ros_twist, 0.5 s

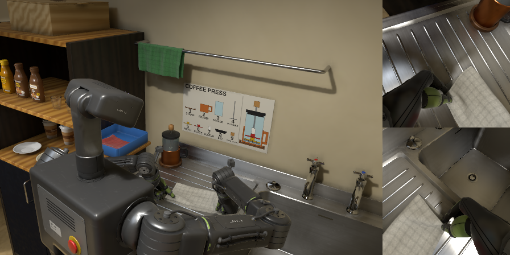R 551 -41 25, 7 63 -77, 46 -71 -53, 0, tips 12 43 124, 22 50 126, 6 45 63, -10 43 56, -22 42 51. L 488 159 24, 49 -58 -65, -3 -76 65, 0, tips 14 -41 126, 19 -53 126, 7 -45 63, -10 -43 56, -22 -42 51. Base. Camera -361 -606 832, 72 57 -40, 64 -77 4

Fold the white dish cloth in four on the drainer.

right_twist: {linear: {x: 0.001, y: -0.003, z: 0.006}, angular: {x: 0.00, y: 0.00, z: 0.00}}
right_gripper: {position: 0.034}
right_thumb: {thumb_x: -0.003, thumb_y: -0.091, thumb_z: 0.010}
right_index: {index_x: -0.009, index_y: 0.091, index_z: 0.011}
right_middle: {middle_x: 0.000, middle_y: -0.002, middle_z: 0.020}
right_ring: {ring_x: 0.000, ring_y: -0.006, ring_z: 0.018}
right_little: {little_x: 0.001, little_y: -0.002, little_z: 0.012}
left_twist: {linear: {x: -0.002, y: 0.003, z: 0.006}, angular: {x: 0.00, y: 0.00, z: 0.00}}
left_gripper: {position: 0.032}
left_thumb: {thumb_x: -0.002, thumb_y: 0.101, thumb_z: 0.011}
left_index: {index_x: -0.010, index_y: -0.097, index_z: 0.015}
left_middle: {middle_x: 0.000, middle_y: 0.004, middle_z: 0.019}
left_ring: {ring_x: 0.001, ring_y: 0.006, ring_z: 0.019}
left_little: {little_x: 0.000, little_y: 0.002, little_z: 0.014}
cmd_vel: {linear: {x: 0.000, y: 0.000}, angular: {z: 0.000}}
